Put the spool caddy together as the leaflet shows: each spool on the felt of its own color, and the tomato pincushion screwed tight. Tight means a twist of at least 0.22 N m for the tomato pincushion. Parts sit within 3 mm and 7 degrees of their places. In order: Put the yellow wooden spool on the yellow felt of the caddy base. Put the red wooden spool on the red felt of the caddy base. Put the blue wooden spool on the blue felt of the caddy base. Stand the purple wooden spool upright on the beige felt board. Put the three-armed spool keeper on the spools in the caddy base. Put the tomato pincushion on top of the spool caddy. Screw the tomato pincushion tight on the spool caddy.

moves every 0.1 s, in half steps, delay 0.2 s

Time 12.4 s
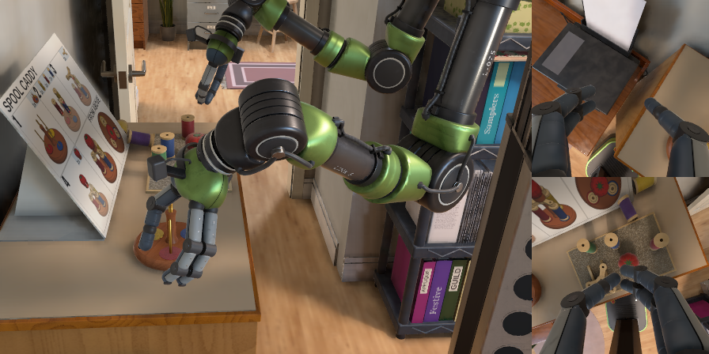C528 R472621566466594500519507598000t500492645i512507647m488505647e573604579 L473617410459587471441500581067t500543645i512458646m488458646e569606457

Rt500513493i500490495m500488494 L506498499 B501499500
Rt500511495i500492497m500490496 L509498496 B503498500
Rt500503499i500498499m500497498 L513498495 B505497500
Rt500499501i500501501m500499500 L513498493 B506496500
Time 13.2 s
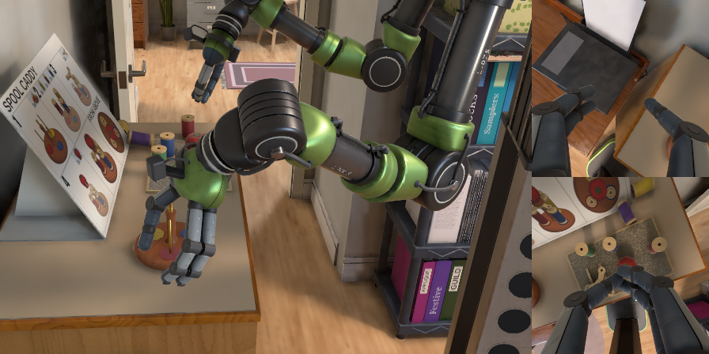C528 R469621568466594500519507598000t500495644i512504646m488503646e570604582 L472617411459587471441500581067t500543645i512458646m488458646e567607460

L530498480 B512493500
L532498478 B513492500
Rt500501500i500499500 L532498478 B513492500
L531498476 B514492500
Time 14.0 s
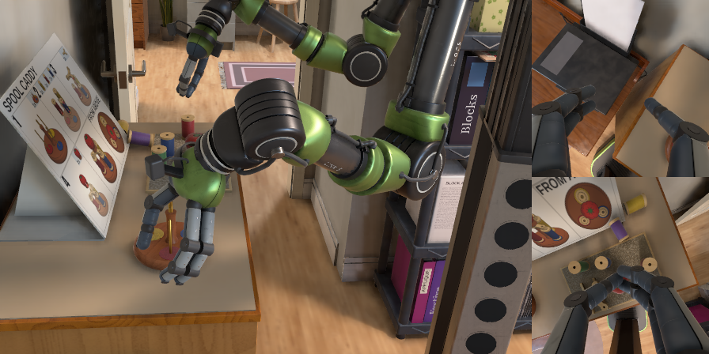C528 R459621576466594500519507598000t500495645i512504646m488503646e560604591 L472617411459587471441500581067t500543645i512458646m488458646e560607468

L532498478 B512492499
L530498480 B511493500
L526498481 B511494501
L524498482 B510495500
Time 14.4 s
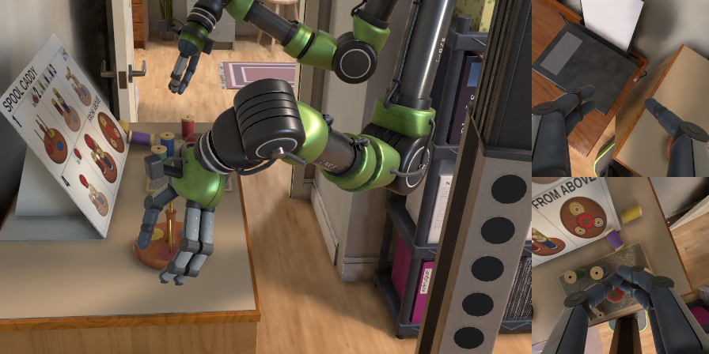C528 R454621581466594500519507598000t500495645i512504646m488503646e555604595 L472617411459587471442500581067t500543645i512458646m488458646e556607472

R502498500 L521498483 B508495500
L517498486 B506496500
L518498490 B505497500
L515498494 B504498500
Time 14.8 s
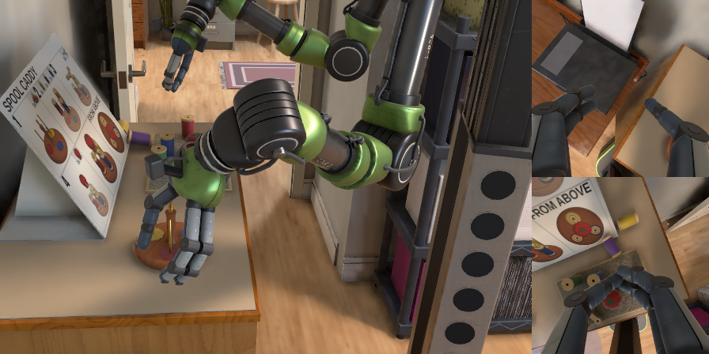C528 R450621584466594500519507598000t500495645i512504646m488503646e552604597 L472617411459587471442500581067t500543645i512458646m488458646e553607474

hold
L504498499
hold
hold
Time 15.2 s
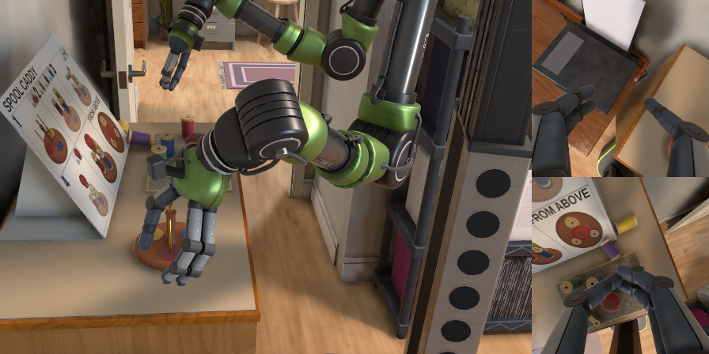C528 R449621585466594500519507598000t500495645i512504646m488503646e551604598 L472617411459587471441500581067t500543645i512458646m488458646e552607474

hold
hold
R495502505497506497500
R488504509492514494500t500496500i500504500m500504500
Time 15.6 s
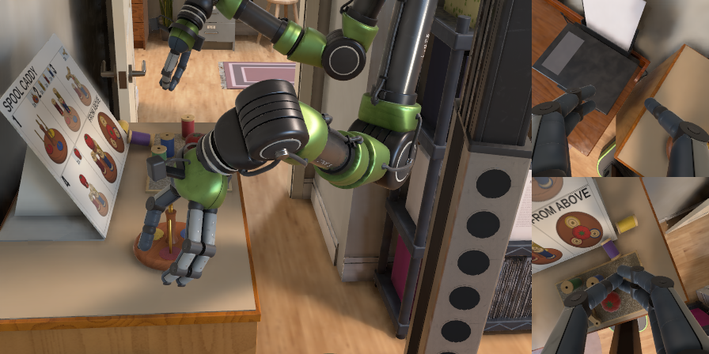C528 R449621584466594500519507598000t500495645i512504646m488503646e551604598 L473617410459587471441500581067t500543645i512458646m488458646e552607474

R477508514487526487500t500485501i500515501m500516501
R466512520481536482500t500481501i500518501m500517500
R456516523478544478500t500480500i500520500m500521500
R453518526476548475500t500487500
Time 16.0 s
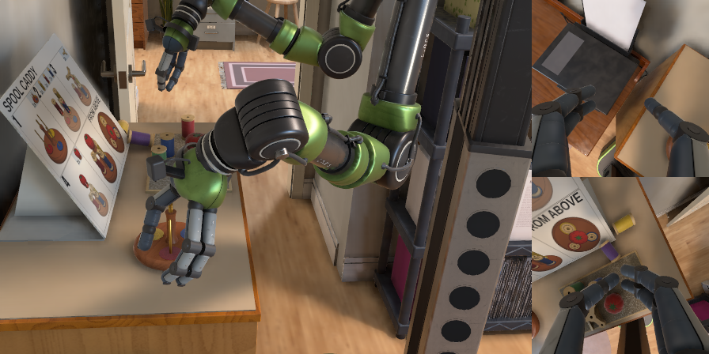C528 R446623586473596497532512594015t500483646i512515647m488514647e547602599 L472617410459587471441500581067t500543645i512458646m488458646e552607474

R451518526476550475500
R451518528476552475500m500504500
R451518528476552475500
R453518528474552475500
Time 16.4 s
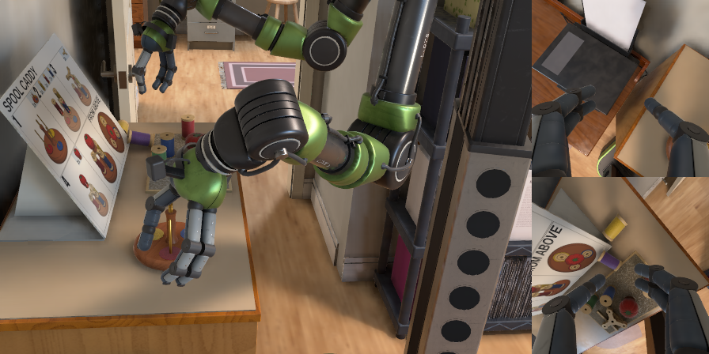C528 R437626590486598489560517579041t500470645i512528646m488528647e538599601 L472617410459587471441500581067t500543645i512458646m488458646e552607474

R457518525474552475500
R459520520476552475500
R461522517476550475500
R461528516476550475500
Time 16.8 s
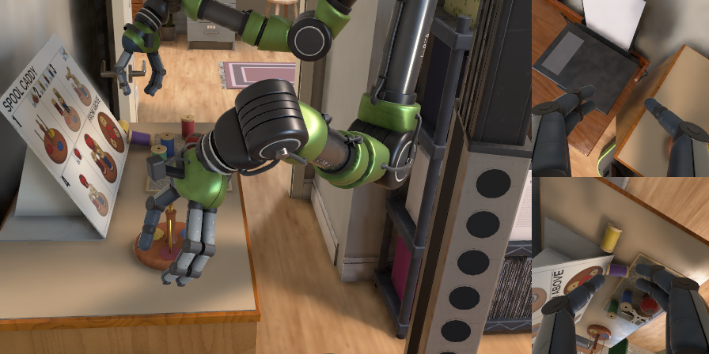C528 R429630594496597477583516553042t500470645i512529646m488529647e530594604 L472617410459587471441500581067t500543645i512458646m488458646e552607474

R457538510476548477500
R454548505478546478500
R461544501484538483500
R475534500489528488500
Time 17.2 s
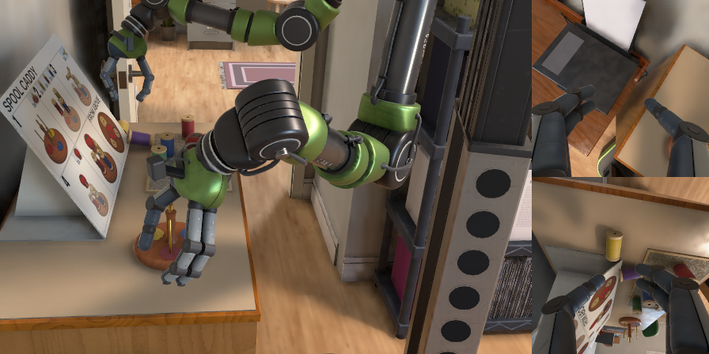C528 R423635596502593464595509529042t500470645i512529646m488529647e525590606 L472617410459587471441500581067t500543645i512458646m488458646e552607474

R489524498492516494500
R498516499
R502508500
hold
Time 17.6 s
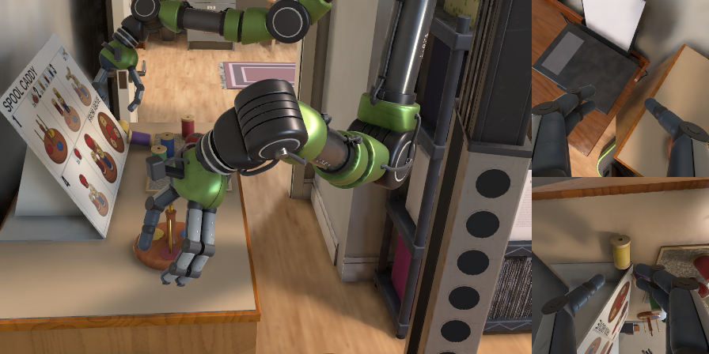C528 R418642595503590457599503513042t500470645i512529646m488529647e519586607 L472617410459587471441500581067t500543645i512458646m488458646e552607474

R502500501
hold
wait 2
R504500499506500501500
R504504499513498503500
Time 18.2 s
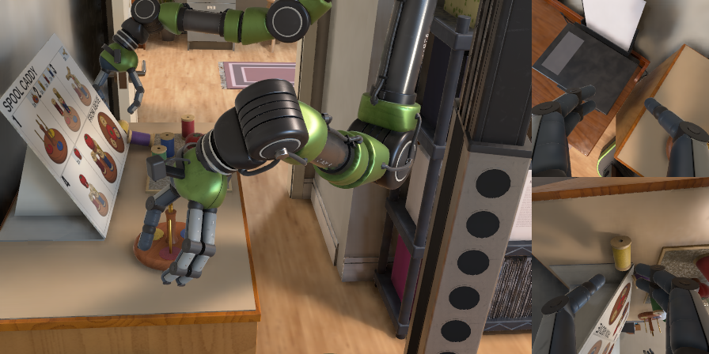C528 R418642595503590457599503513042t500470645i512529646m488529647e519586607 L472617410459587471441500581067t500543645i512458646m488458646e552607474

R505510497522498505500
R505514497530498505500
R507518494536498506500
R504520493539498507500
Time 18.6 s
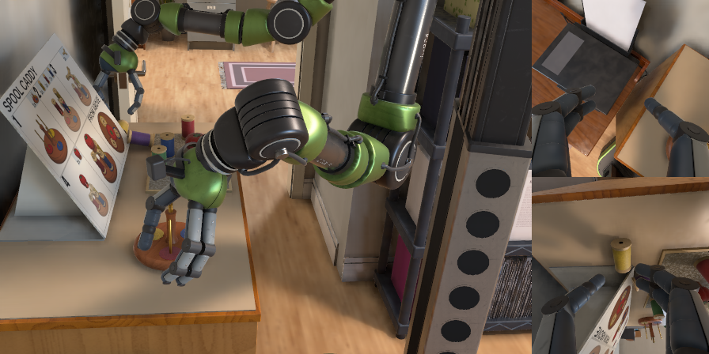C528 R418643595501594465599504514042t500470645i512529646m488529647e521587604 L472617411459587471441500581067t500543645i512458646m488458646e552607474

R505526495532498507500
R505532495524498505500
R503536497
R503538497
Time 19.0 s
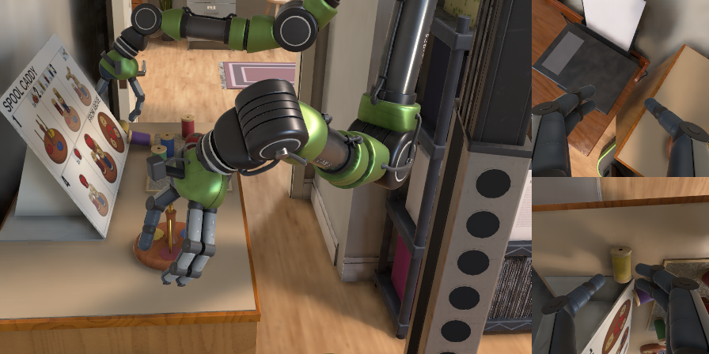C528 R418648594498599485599504516042t500470645i512529646m488529647e524590600 L472617410459587471441500581067t500543645i512458646m488458646e552607474

R502532501
R502520501
hold
hold
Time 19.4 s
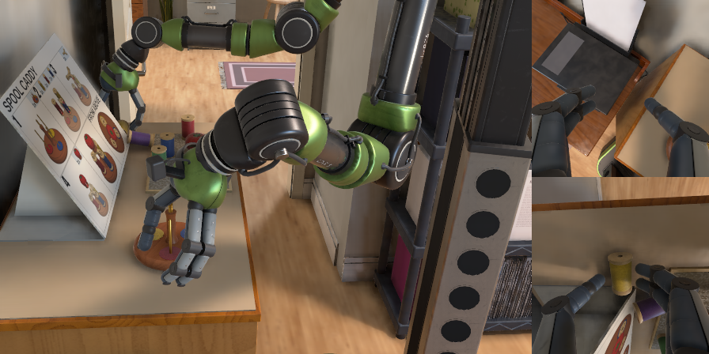C528 R419653594498599489599504516042t500470645i512529646m488529647e523589599 L472617410459587471441500581067t500543645i512458646m488458646e552607474

hold
Rt500504500i500496500m500496500
Rt500505500m500495500
Rt500505500i500496500m500495500
Rt500505500i500496500m500495500
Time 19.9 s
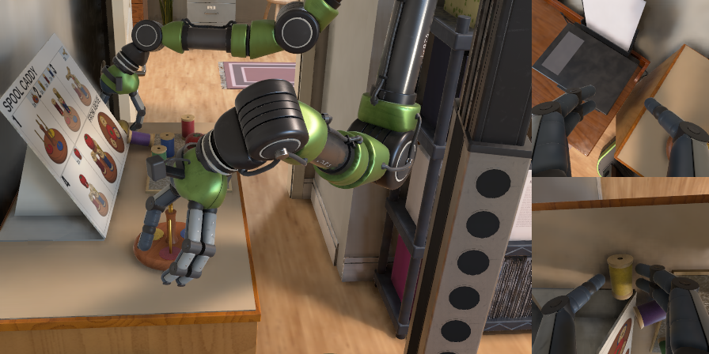C528 R418655594498599489599504516040t500471646i512528646m488528647e523589599 L472617410459587471441500581067t500543645i512458646m488458646e552607474

Rt500505500i500496500m500495500
Rt500505500i500496500m500495500
Rt500501500i500501500m500499500
Rt500506498i500496499m500495498
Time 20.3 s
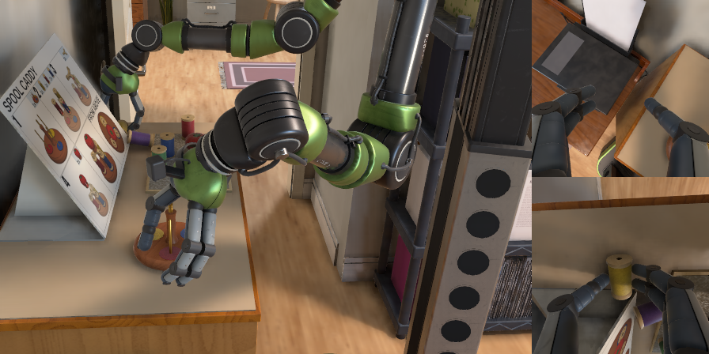C528 R418655594498599489599504516028t500477646i512523647m488522647e523589599 L472617410459587471441500581067t500543645i512458646m488458646e552607474

Rt500511496i500492498m500491497
Rt500515494i500488496m500488496
R502496501
R503484505499500502500t500514495i500488496m500487496
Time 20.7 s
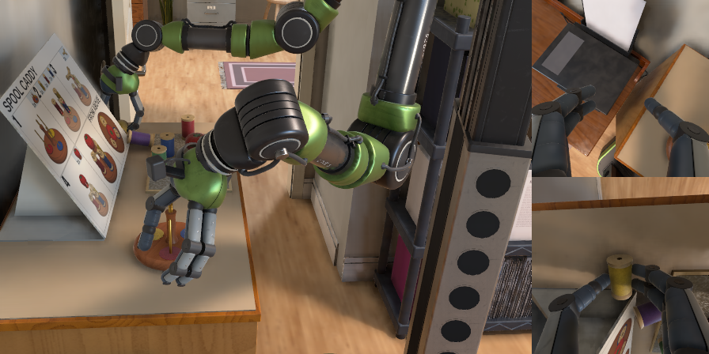C528 R418655594498599489599504516026t500479645i512522646m488521647e523589599 L472617410459587471441500581067t500543645i512458646m488458646e552607474

R506466509495498503500
R514448517486498503500
R522436526476500504500
R536436532465504506500
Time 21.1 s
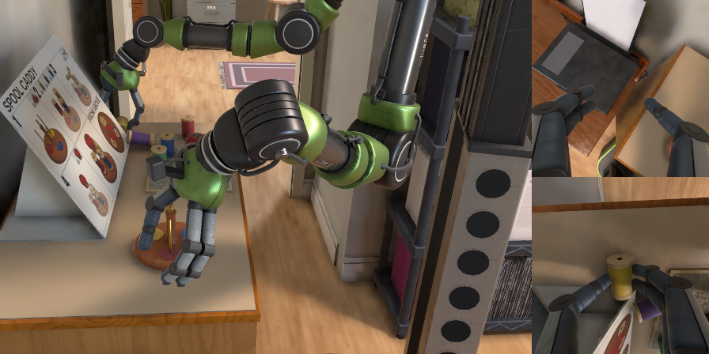C528 R419650595496599486598506517025t500479645i512522646m488521647e525591600 L472617410459587471441500581067t500543645i512458646m488458646e552607474

R548440538453506509500
R563448539445506509500
R573452538441508510500
R577460531441512510500
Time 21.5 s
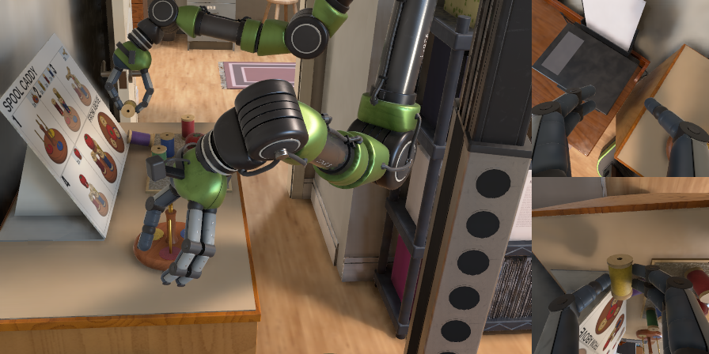C528 R426640600491592462598514512025t500479645i512522646m488521647e533595606 L472617410459587471441500581067t500543645i512458646m488458646e552607474

R578468525442516508500
R582476518444518505500
R588482514444518505500
R591486511444520505500
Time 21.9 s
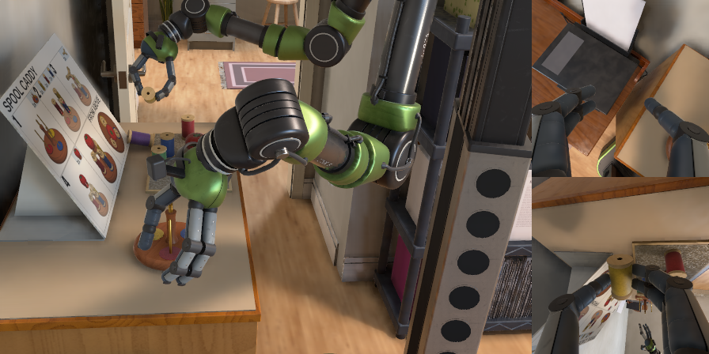C528 R439633604482574435598521497025t500479645i512522646m488521647e547602609 L473617411459587471441500581067t500543645i512458646m488458646e552607474

R591488509444520505500
R587492502444522505500
R583496495444522507500
R579504487448528508500
